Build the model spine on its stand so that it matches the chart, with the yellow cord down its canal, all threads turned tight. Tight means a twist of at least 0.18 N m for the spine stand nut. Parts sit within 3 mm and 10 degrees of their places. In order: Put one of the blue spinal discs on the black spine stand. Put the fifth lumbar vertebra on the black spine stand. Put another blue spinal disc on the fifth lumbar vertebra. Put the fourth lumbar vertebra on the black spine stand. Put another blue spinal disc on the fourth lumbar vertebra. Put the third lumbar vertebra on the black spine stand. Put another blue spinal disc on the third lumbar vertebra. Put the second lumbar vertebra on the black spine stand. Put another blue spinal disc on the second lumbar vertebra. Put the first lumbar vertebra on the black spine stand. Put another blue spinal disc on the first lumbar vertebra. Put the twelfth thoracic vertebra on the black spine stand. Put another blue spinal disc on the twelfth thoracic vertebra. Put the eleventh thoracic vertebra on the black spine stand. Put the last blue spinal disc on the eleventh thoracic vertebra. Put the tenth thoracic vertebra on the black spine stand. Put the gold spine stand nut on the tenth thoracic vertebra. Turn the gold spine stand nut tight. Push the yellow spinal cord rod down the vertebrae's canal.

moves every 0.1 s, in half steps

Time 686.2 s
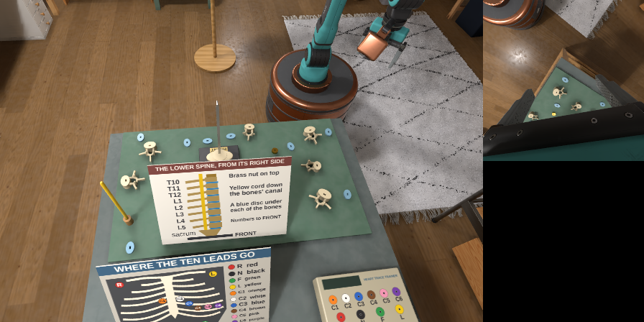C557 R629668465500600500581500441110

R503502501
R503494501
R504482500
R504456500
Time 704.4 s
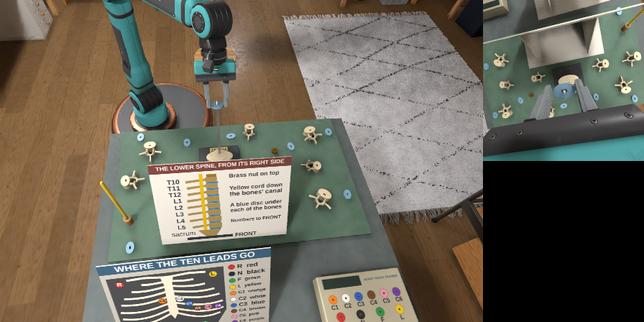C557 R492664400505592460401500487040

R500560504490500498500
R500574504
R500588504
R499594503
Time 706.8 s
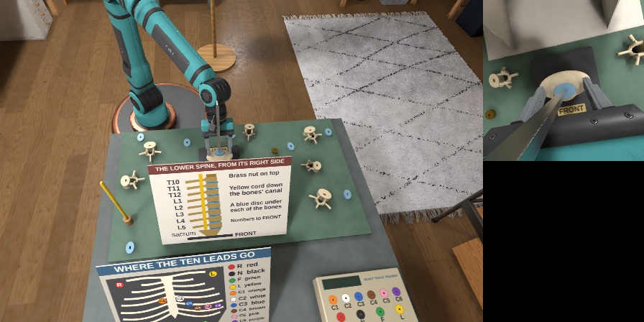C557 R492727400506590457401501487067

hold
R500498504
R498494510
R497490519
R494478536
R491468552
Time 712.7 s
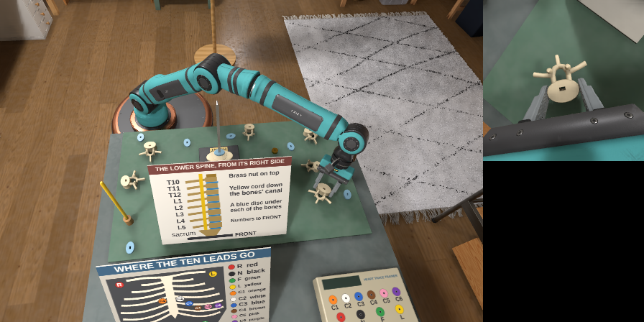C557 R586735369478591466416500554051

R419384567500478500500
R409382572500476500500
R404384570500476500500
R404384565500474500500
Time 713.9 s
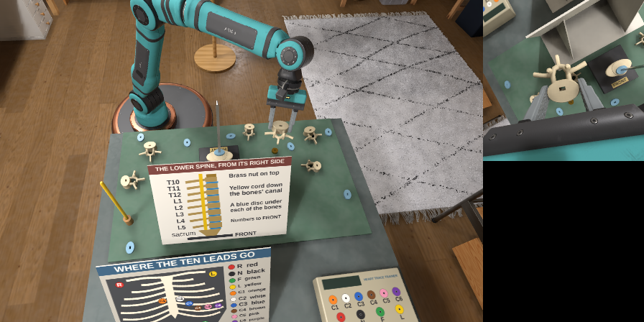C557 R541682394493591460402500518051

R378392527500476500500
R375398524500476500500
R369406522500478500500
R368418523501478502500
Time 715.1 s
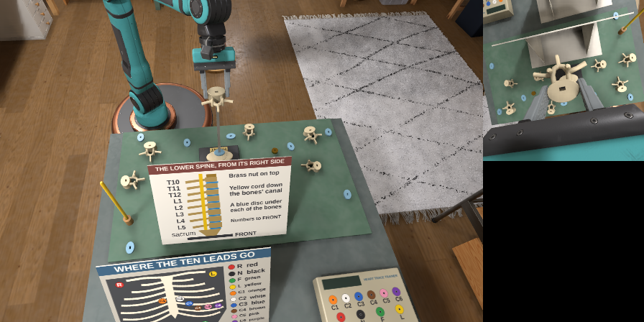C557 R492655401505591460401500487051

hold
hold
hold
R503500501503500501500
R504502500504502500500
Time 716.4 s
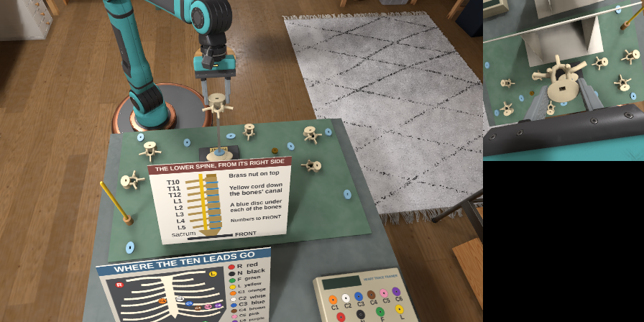C557 R492662401505592462401500488051

R500550504496500500500
R500566504
R500582504497500499500
R500590504
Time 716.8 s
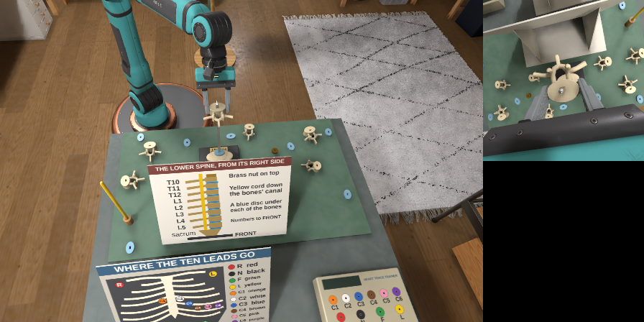C557 R492673401505591460401500488051

R499596503499500498500
R499598503
R499598503
R500598504
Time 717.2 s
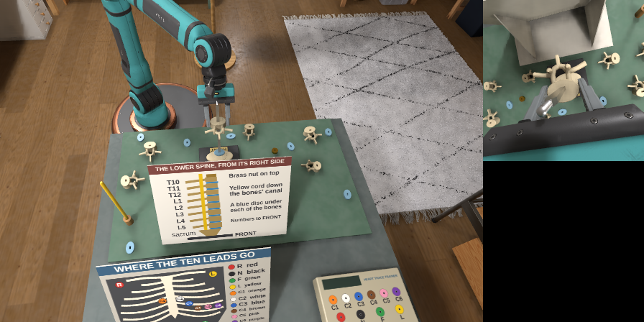C557 R492689401506591459401501488051

R500598504
R500598504
R499598503
R499598503
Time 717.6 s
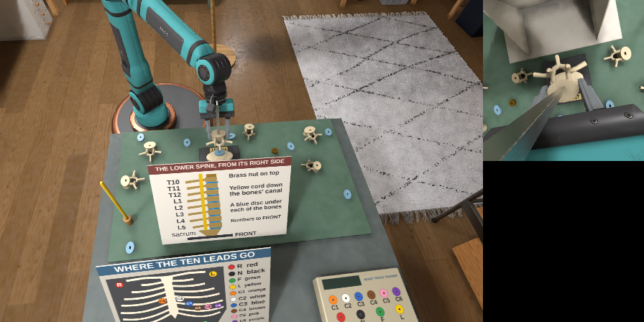C557 R492706401506591460401501488051

R499596503
R499590503
R500574504
R500556504
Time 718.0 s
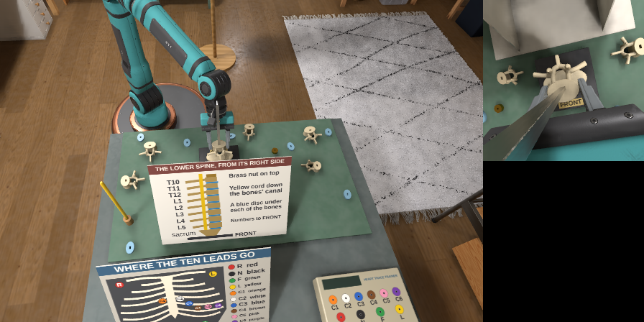C557 R492721401506591460401501488051

R500534504
R499518503
hold
R499500503
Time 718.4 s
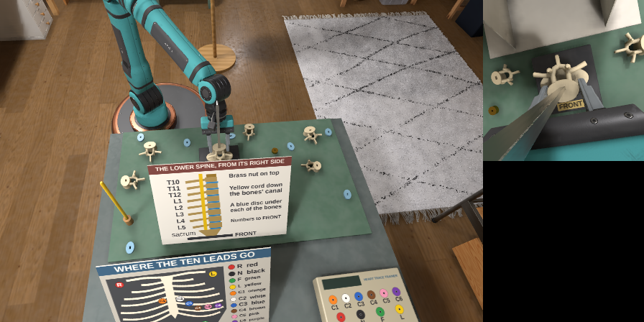C557 R492724401506591460401501488051

hold
hold
R501496502500500500514
hold
hold
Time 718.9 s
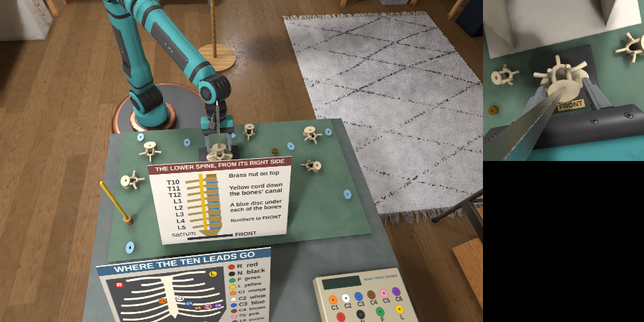C557 R492724401506591460401501488065

R499498503
R499496507
R497492512
R495484528
R492474545
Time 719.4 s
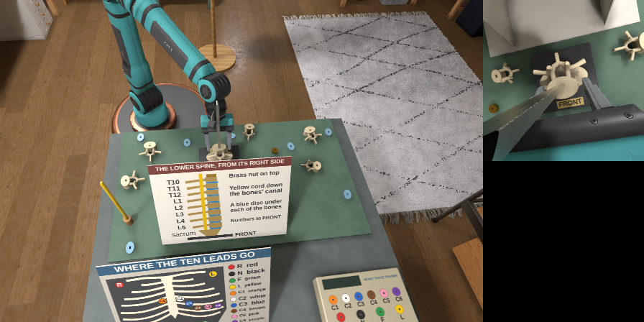C557 R492724403506592460401501488065

R490464561
R489454573
R490456570494502501500
R492468556
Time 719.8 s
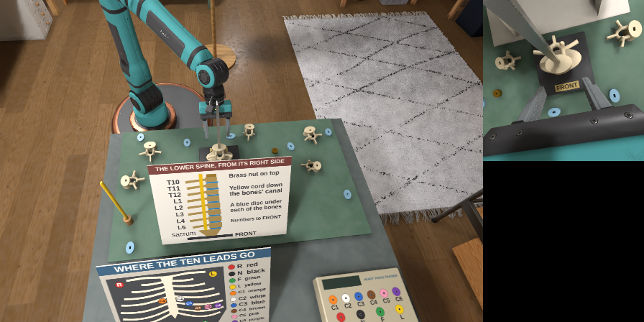C557 R490717414506591460401501488065

R504480538498514501500
R517488528500528500500
R534496522500552500500
R551502521500572500500
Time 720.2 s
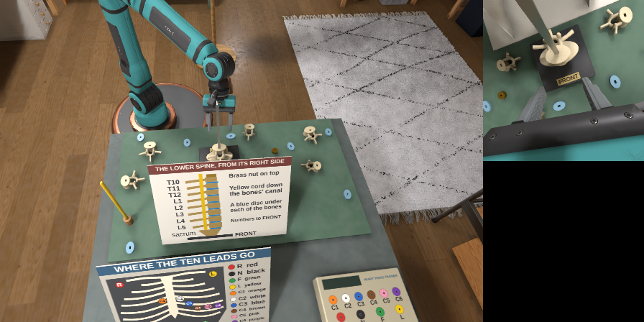C557 R493716418498591459400501506065

R565506521500590500500
R573506522498600501500
R579508524498606501500
R580510526498608501500
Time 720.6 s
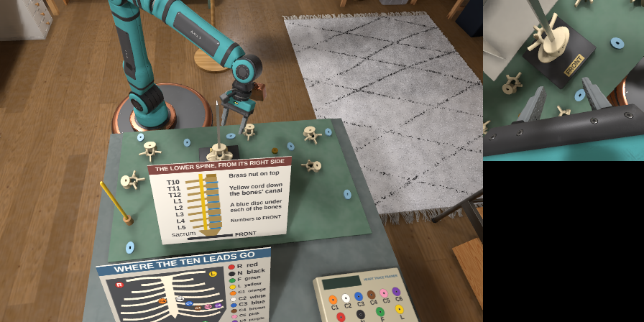C557 R505717422477591466419501558065

R582512527498608501500
R582512527500608500500
R585512528500608500500
R586512529501608502500
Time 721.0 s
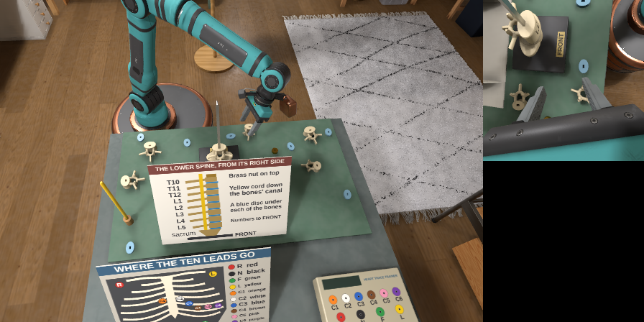C557 R518719426461591486467501594065

R588514530501608502500
R590514530501608502500
R592514529501608502500
R593512531501608502500
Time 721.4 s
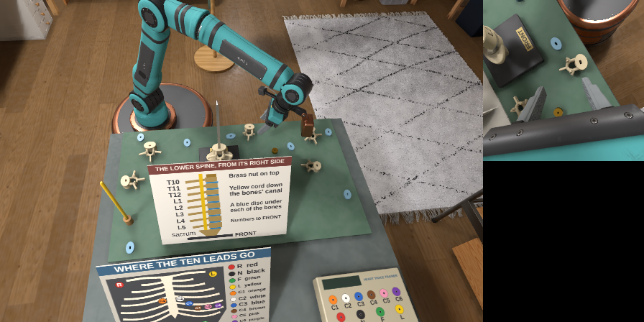C557 R533722430459591511527501596065

R595512530500608500500
R597512531500608500500
R599512530502608499500
R601512529502608499500
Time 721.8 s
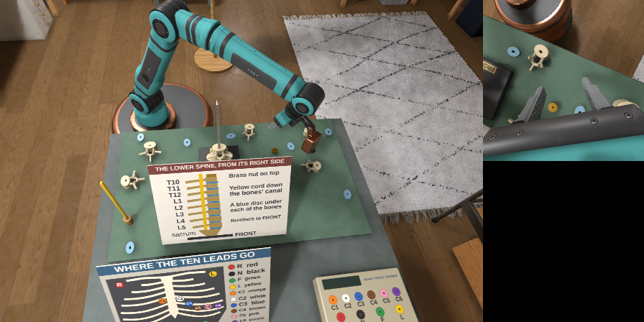C557 R549724435473591532578501563065

R602514526502610499500
R603512524502610499500
R602512522502610499500
R603512519501608497500
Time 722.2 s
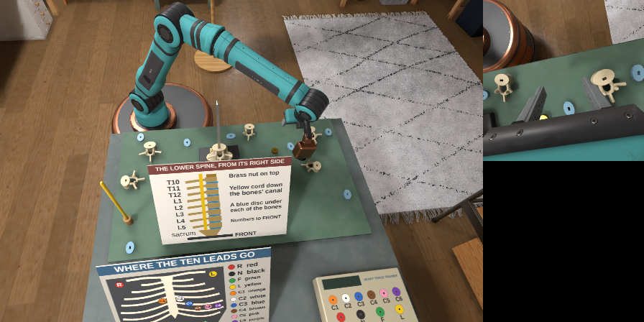C557 R564726438493590542599501514065

R603510519499608498500
R602510517499608498500
R601510516499610498500
R600510512499610498500
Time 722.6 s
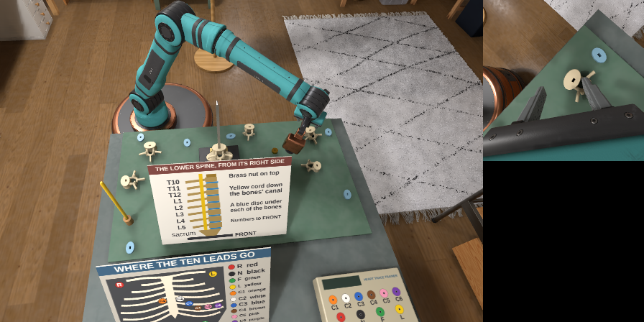C557 R581729441518590539589501455065

R597510511498610496500
R594512508498608496500
R589512508498602496500
R579512506498594496500
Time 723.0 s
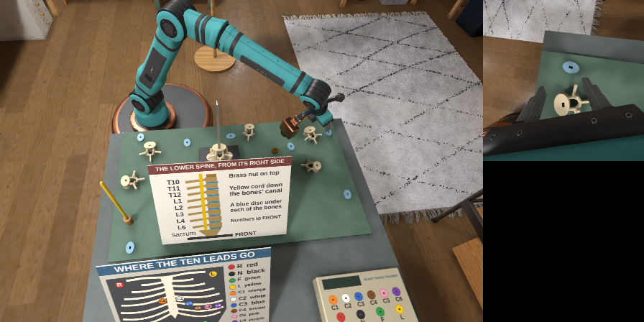C557 R598731443539590519541501409065

R568512504499580498500
R554512504499566498500
R540510502499550498500
R527510501497534499500
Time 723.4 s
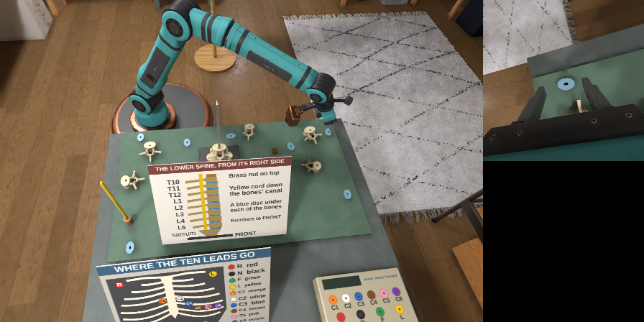C557 R607734443543590503505501400065

R514506502497520499500
R505504502
hold
hold
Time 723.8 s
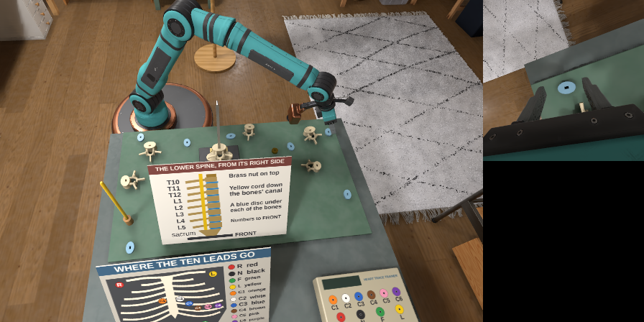C557 R608735443544590500499500400065

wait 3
R497496499
hold
hold
R499506498500502500491
R501516497
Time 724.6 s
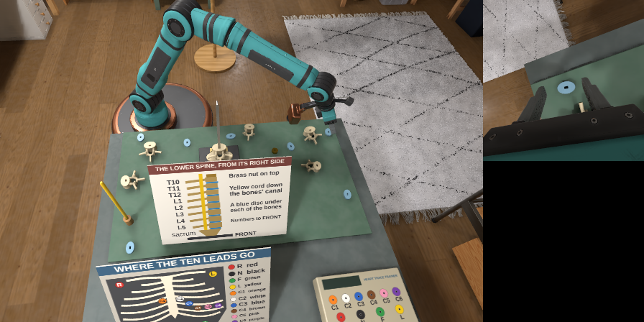C557 R608735443544590500499500400056

R501532497
R502540499500502500500
R500542500
R500538500
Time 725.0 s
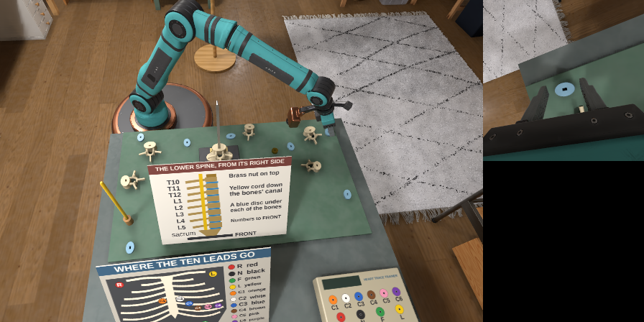C557 R609741443544590499498500400056

R498528501
R498518501
hold
hold
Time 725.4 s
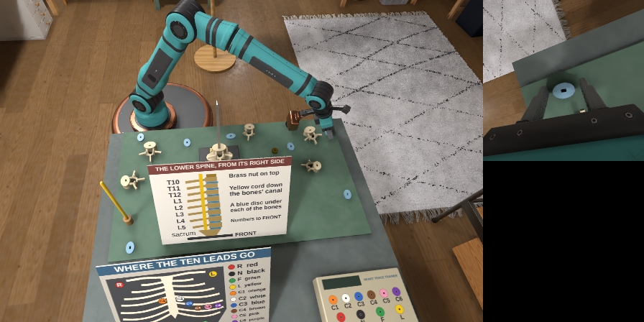C557 R609745442544590499498500400056

hold
hold
R498498501500500500480
hold
hold
